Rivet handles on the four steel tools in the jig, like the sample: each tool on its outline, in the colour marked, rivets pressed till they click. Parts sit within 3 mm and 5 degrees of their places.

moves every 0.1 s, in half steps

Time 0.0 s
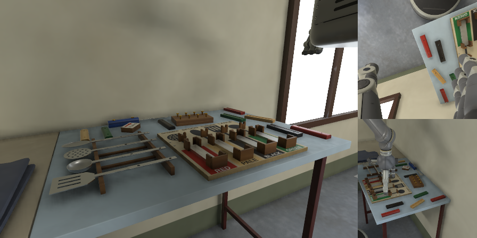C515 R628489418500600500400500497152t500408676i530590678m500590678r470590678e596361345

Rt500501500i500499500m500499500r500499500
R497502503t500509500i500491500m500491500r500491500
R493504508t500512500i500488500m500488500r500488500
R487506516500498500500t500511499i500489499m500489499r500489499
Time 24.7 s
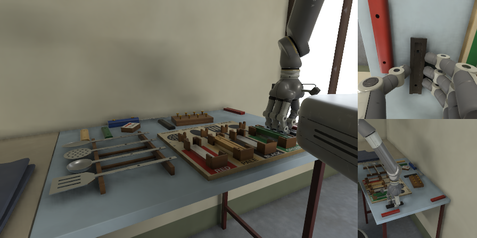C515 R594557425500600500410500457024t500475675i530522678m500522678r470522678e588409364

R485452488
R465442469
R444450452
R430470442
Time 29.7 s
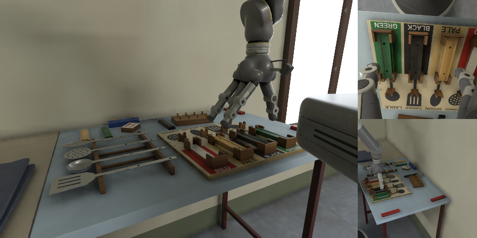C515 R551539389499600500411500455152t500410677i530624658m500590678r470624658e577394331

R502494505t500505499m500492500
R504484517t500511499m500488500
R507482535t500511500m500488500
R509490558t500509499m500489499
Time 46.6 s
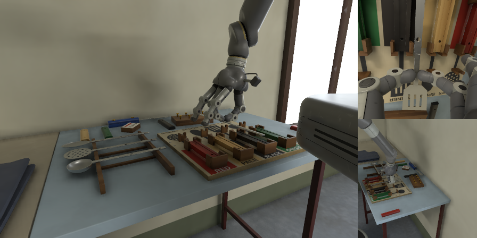C515 R536546409479597489414476455002t500485658i530595676m500510661r470595676e575405356

R526518521500504500500
R510510508
hold
hold
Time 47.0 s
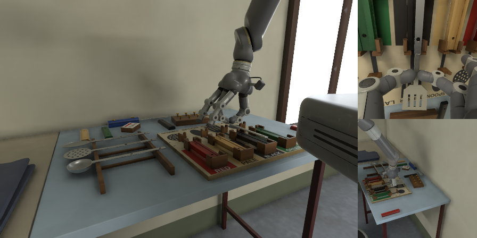C515 R539549412479597489413476457002t500485658i530595676m500510661r470595676e576407359

hold
hold
R500508500502500501500
R503518499
R503522499
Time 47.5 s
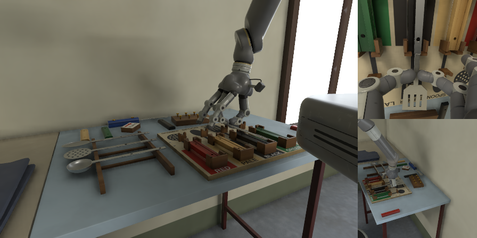C515 R539551412478597490413476457002t500485658i530595676m500510661r470595676e576407360

R500518500
R500512500
R504506501
hold
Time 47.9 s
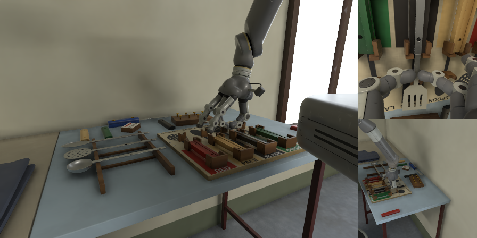C515 R540553412478597490413476457002t500485658i530595676m500511661r470595676e576409362

R504504500
R504504500
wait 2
Rt500504498m500493496
R502502501t500499500m500499500
R502500501t500498500m500501500
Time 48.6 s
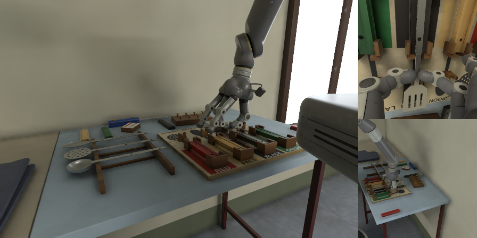C515 R540554412478597490413476457003t500485657i530595676m500511662r470595676e576409362

R500496500t500497500m500503500
R493478497t500495500m500505500
R474462494500496500500t500495500i500508496m500507499r500508496
R435468489501482498500t500497500i500516491m500505499r500515492
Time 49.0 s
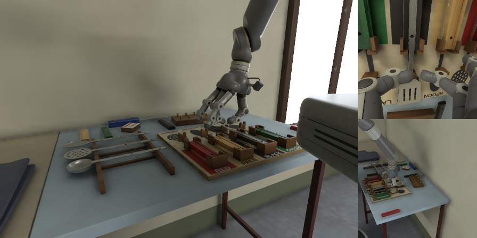C515 R536548412479597490414476454013t500481658i530599674m500517661r470599674e576407359

R396484486501464496500i500517490m500502499r500522487
R377494484504450495500i500516490r500518488
R374498482505442493500i500512492r500514490e431526507
R376500481507438494500i500510493r500508494e428532508
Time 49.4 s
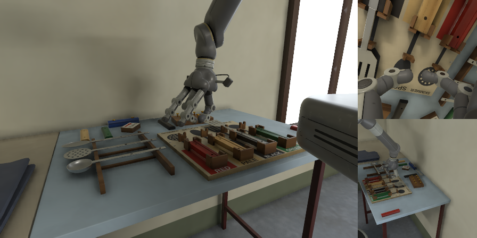C515 R509547408488598486438481424015t500480657i530618662m500518661r470621660e563411360

R374500480506436496500i500507494r500505496e432534509
R374500480507438499500e432538508
R376500481507438499500i500502498e431542505
R377500479507438499500i500505496
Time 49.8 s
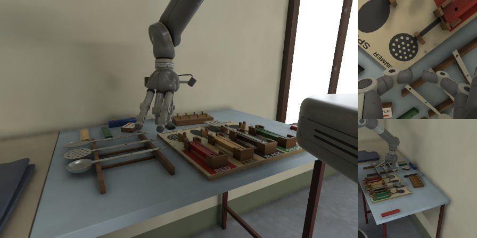C515 R481547403497599487482487403015t500480657i530621661m500518661r470624657e548419362

R376500481509438499500i500505496
R376500481510438502500
R377500479507440503500
R383502481507448503500
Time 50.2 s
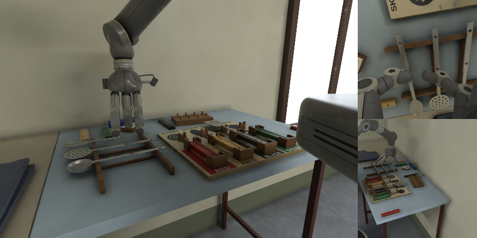C515 R454547399502600492529492405015t500480658i530624658m500518661r470624657e532432362

R391508482506458502500
R419516487504476501500
R451522493503492503500
R479512498503498503500
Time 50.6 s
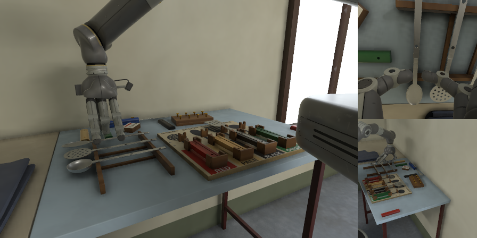C515 R438551397502600495544494410015t500480658i530623658m500518661r470624657e520446360

R496502500
hold
R502500501
R502502501
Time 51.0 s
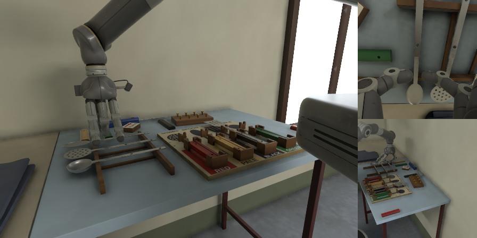C515 R438551397502600496544495410015t500480658i530623658m500518661r470624657e520446360

R500514500
R500526500498502499500
R500526500
R502518501
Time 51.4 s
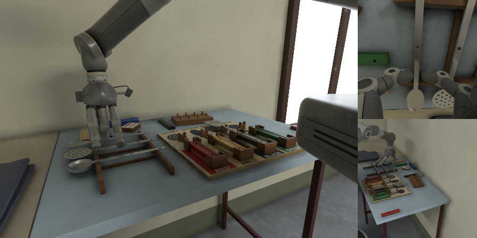C515 R438556397502600495543494410015t500480658i530623658m500518661r470624657e519449361

R502508501
hold
hold
Rt500504500m500495499
Rt500505500
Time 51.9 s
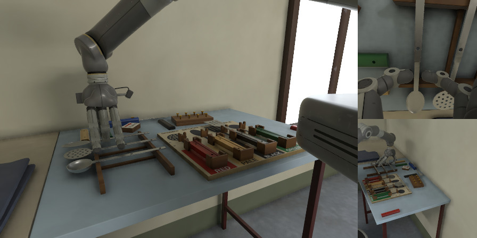C515 R438556397502600495543494410013t500481658i530623658m500517660r470624657e519449361

Rm500495500
Rt500504500m500495500
Rt500503500m500495500
Rt500500501m500495500
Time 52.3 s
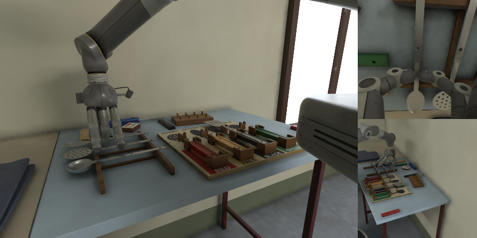C515 R438556397502600495543494410003t500485658i530623658m500511660r470624657e519449361

R500500500t500500499m500498499
Rt500503498i500499501m500494496r500496503
Rt500506496i500495504m500491493r500493506
Rt500507496i500491507m500489493r500492506
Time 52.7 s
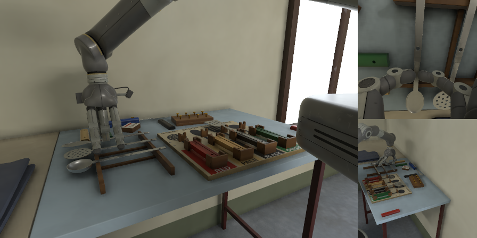C515 R438556397502600495543494410003t500485658i530620661m500511660r470620661e519449361

Rt500508496i500492507m500488493r500492506
Ri500492506r500492506
Ri500492505r500492505
Ri500492505r500492505
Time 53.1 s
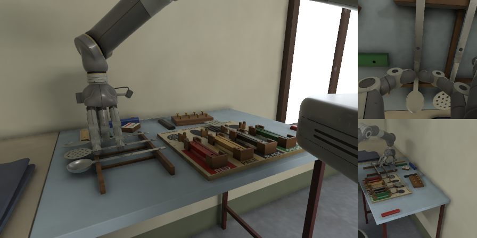C515 R438556397502600495543494410002t500485658i530609669m500511660r470610668e519449361

Ri500492505r500492505
R500498500i500492505r500492505
R504480500
R514462501502504501500i500496502r500492505
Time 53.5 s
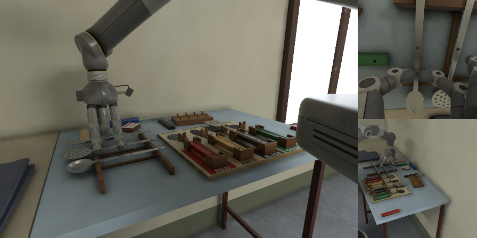C515 R439553397502600495543494410002t500485658i530601674m500511660r470603672e520448361

R546456503500520500500r500492504e532440491
R581462502496538499500
R599474505493550497500i500498501
R604486505493558497500i500497501r500497501
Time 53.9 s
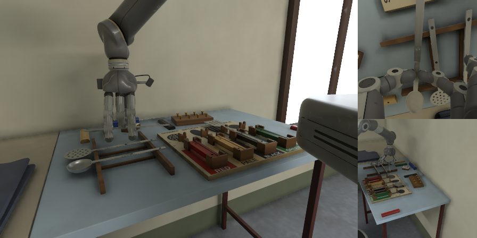C515 R457547398501600491513491401002t500485658i530599675m500511660r470596676e530433360

R604496505492562499500
R604496503491562501500
R605496505491562501500i500498501
R604498505491560501500e556452490
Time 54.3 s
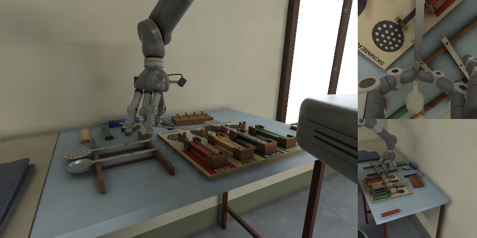C515 R480546398494599487465485407002t500485658i530596676m500510660r470594676e545420360

R604498503491560501500e555454485
R604496503492562503500e560458485
R604496503494560504500e561460481
R603498502494558504500e559464481
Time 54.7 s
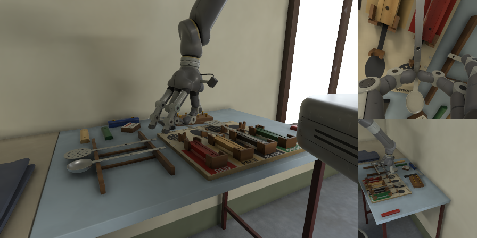C515 R503546399484598487428479434002t500485658i530595676m500510660r470594676e558410356

R603500502494552504500e554470483
R598504502494544504500
R572514503497526501500
R542520502498510499500
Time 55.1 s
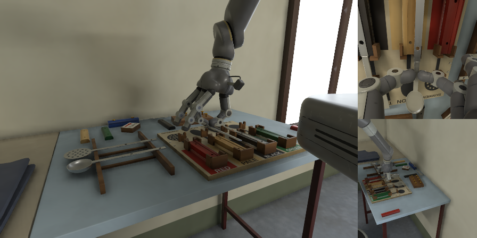C515 R521548400478597489413476457002t500485658i530595676m500510660r470594676e569405353

R517514500
hold
hold
hold
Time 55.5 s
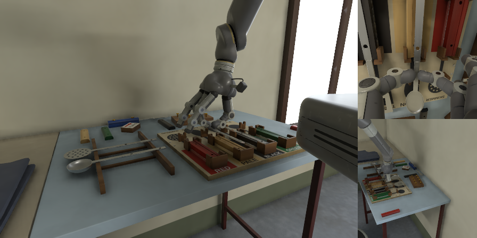C515 R522549400478597489413476458002t500485658i530595676m500510660r470594676e569405354

R500508500
R502518501
R502520501t500508495m500489494
R500518500
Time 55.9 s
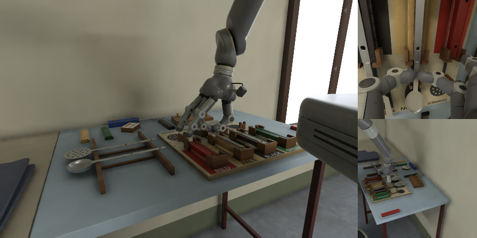C515 R522553400479597489413476457002t500485658i530595676m500510660r470594676e569406356

R502512501
R504506501
R504504501
R504504501
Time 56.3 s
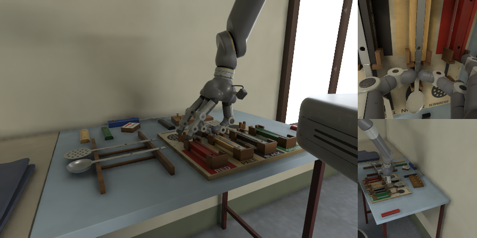C515 R523554400479597489413476457002t500486657i530595676m500512661r470595676e569407358

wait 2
Rt500503498m500493496
R503500499t500499500m500499500
Rt500498500m500501500
R500496500t500497500m500503500
R494478498t500495500m500505500
R483464495500496500500i500508496m500506499r500509496
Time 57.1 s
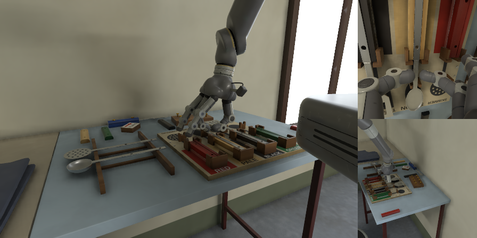C515 R522551400479597489413476457009t500483657i530595676m500515661r470595676e569406356

R449468486501478498500i500517491m500504499r500517491
R416482479502460494500i500519489r500517490
R402494476505448493500t500499501i500516489r500516489
R405498475504442495500i500512491r500514489e443524503
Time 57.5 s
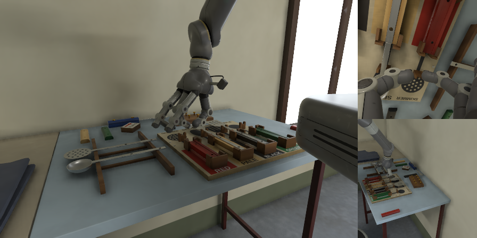C515 R504547395486598485431480431014t500481658i530615665m500518661r470615665e562407354

R410498477506440496500i500510492m500499500r500511492
R408500476508440497500i500507494r500507495
R409500475507440499500r500503497
R411500475507440499500
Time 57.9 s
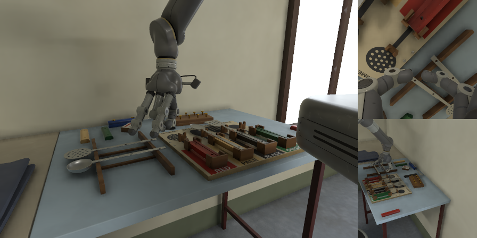C515 R484547390496599486470485406014t500480658i530624658m500517661r470623659e550414355

R411500475507440499500r500501499
R409500475507440499500r500503497
R409500475508440501500r500503497
R411502475507440503500r500505496e448534490
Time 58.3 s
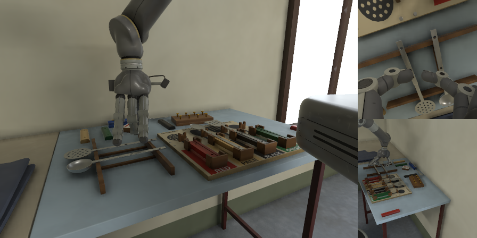C515 R464547384502600491516491402014t500480658i530624657m500517661r470620661e538421356

R411504475507446503500r500503497
R413508476507456503500
R436514483504472501500r500504496
R461520489501488503500
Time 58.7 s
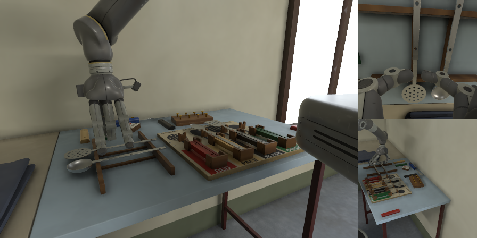C515 R448550380504600495544494410014t500480658i530624657m500517661r470620661e527431354

R484514496r500505496
R496504499r500505496
hold
Rr500501499
R502502501r500501499
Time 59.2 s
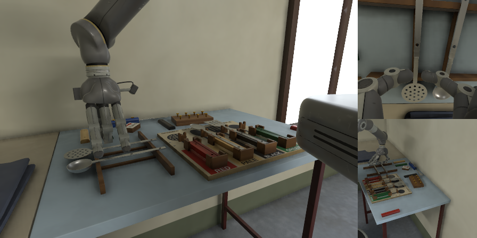C515 R446551379502600496544495410014t500480658i530624657m500517661r470624658e525432354

R502512501
R500524500
R500524500
R500518500
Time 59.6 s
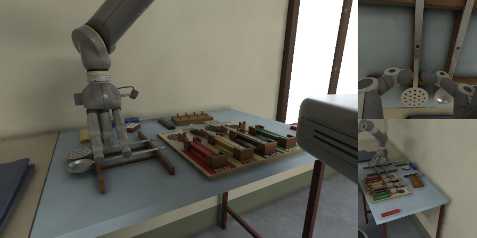C515 R446555379502600495544495410014t500480658i530624657m500517661r470623658e525434355

R502510501
hold
hold
Rt500504500m500495500
